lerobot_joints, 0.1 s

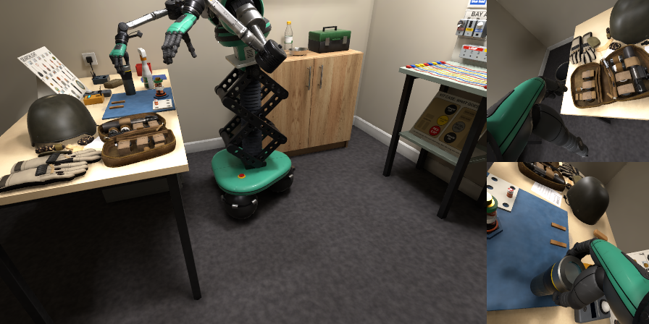R joints 102 36 -110 66 131 -49 -54, 625 -141 887, 0 1 -100, 38 92 1, 55, tips 16 11 125, 24 81 126, 7 81 126, -10 43 56, -22 42 51. L joints -13 54 57 133 54 -105 33, 346 478 1032, 0 1 -100, -85 -53 -1, 96, tips 15 12 123, 21 -106 124, 4 -106 125, -12 -107 122, -28 -104 102. Torso joints 231. Base. Camera 388 1541 1207, -19 -84 -51, -97 25 -5
{"right_j1.pos": 102.1, "right_j2.pos": 35.8, "right_j3.pos": -109.7, "right_j4.pos": 65.8, "right_j5.pos": 131.1, "right_j6.pos": -49.3, "right_j7.pos": -54.2, "right_grip.pos": 58, "right_thumb_x.pos": 16.1, "right_thumb_y.pos": 10.7, "right_thumb_z.pos": 124.7, "right_index_x.pos": 24.0, "right_index_y.pos": 81.3, "right_index_z.pos": 125.7, "right_middle_x.pos": 6.6, "right_middle_y.pos": 80.8, "right_middle_z.pos": 126.0, "right_ring_x.pos": -10.3, "right_ring_y.pos": 43.0, "right_ring_z.pos": 56.1, "right_little_x.pos": -21.9, "right_little_y.pos": 41.5, "right_little_z.pos": 51.2, "left_j1.pos": -12.7, "left_j2.pos": 54.0, "left_j3.pos": 56.6, "left_j4.pos": 133.5, "left_j5.pos": 53.9, "left_j6.pos": -105.3, "left_j7.pos": 33.4, "left_grip.pos": 100, "left_thumb_x.pos": 15.1, "left_thumb_y.pos": 12.0, "left_thumb_z.pos": 123.1, "left_index_x.pos": 21.1, "left_index_y.pos": -105.7, "left_index_z.pos": 124.2, "left_middle_x.pos": 4.0, "left_middle_y.pos": -106.2, "left_middle_z.pos": 125.3, "left_ring_x.pos": -12.5, "left_ring_y.pos": -106.9, "left_ring_z.pos": 121.5, "left_little_x.pos": -28.1, "left_little_y.pos": -104.4, "left_little_z.pos": 102.2, "t1.pos": 231.2, "forward.pos": 0.0, "left.pos": 0.0, "turn_left.pos": 0.0}

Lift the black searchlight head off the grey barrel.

{"right_j1.pos": 102.0, "right_j2.pos": 35.8, "right_j3.pos": -109.4, "right_j4.pos": 65.5, "right_j5.pos": 131.2, "right_j6.pos": -49.8, "right_j7.pos": -54.9, "right_grip.pos": 61, "right_thumb_x.pos": 16.1, "right_thumb_y.pos": 8.7, "right_thumb_z.pos": 124.7, "right_index_x.pos": 24.0, "right_index_y.pos": 83.3, "right_index_z.pos": 125.7, "right_middle_x.pos": 6.6, "right_middle_y.pos": 82.8, "right_middle_z.pos": 126.0, "right_ring_x.pos": -10.6, "right_ring_y.pos": 42.6, "right_ring_z.pos": 55.6, "right_little_x.pos": -21.4, "right_little_y.pos": 41.1, "right_little_z.pos": 51.6, "left_j1.pos": -12.7, "left_j2.pos": 54.0, "left_j3.pos": 56.7, "left_j4.pos": 133.5, "left_j5.pos": 53.9, "left_j6.pos": -105.3, "left_j7.pos": 33.4, "left_grip.pos": 100, "left_thumb_x.pos": 15.1, "left_thumb_y.pos": 12.0, "left_thumb_z.pos": 123.1, "left_index_x.pos": 21.1, "left_index_y.pos": -105.7, "left_index_z.pos": 124.2, "left_middle_x.pos": 4.0, "left_middle_y.pos": -106.2, "left_middle_z.pos": 125.3, "left_ring_x.pos": -12.5, "left_ring_y.pos": -106.9, "left_ring_z.pos": 121.5, "left_little_x.pos": -28.1, "left_little_y.pos": -104.4, "left_little_z.pos": 102.2, "t1.pos": 231.2, "forward.pos": 0.1, "left.pos": 0.0, "turn_left.pos": 0.0}
